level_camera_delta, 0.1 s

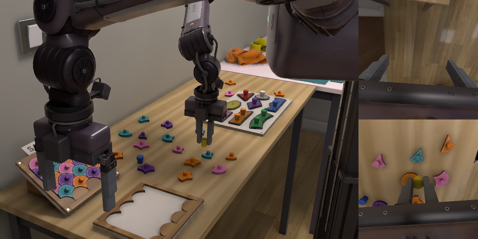R 80 533 1074, 0 100 0, 92 0 -38, 19. L -157 374 559, 0 100 0, 89 0 -46, 110. Base. Camera 609, 1 40 92, 100 -1 0

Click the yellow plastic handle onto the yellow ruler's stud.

R516500551500500500481 L500500500 B500500500
